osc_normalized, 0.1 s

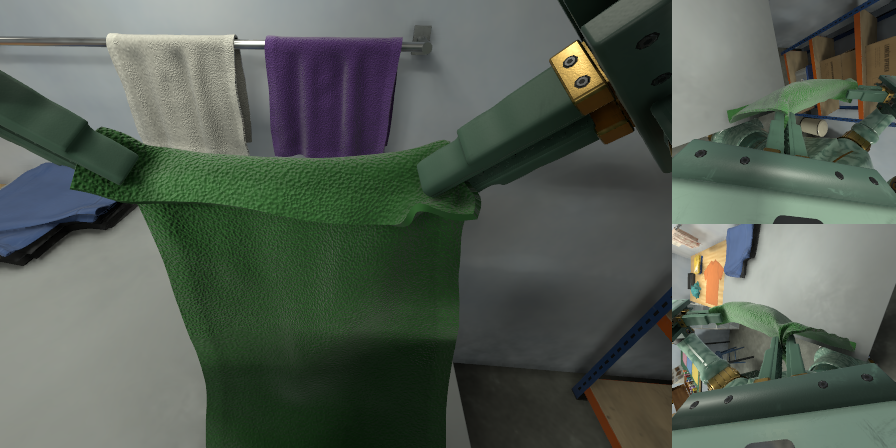R 371 -43 1169, 24 64 -73, 40 -75 -53, 8. L 371 161 1168, 23 -65 -73, -41 -74 54, 3. Base. Head 5 38. Camera 210 8 1257, 78 7 -62, 9 -100 0

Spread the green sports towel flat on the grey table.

[0.054, -0.005, -0.039, 0.001, 0.043, 0.001, 0.91, 0.057, -0.006, -0.038, 0.000, 0.044, -0.005, 1.00, 0.000, 0.000, 0.000, 0.000, 0.000]
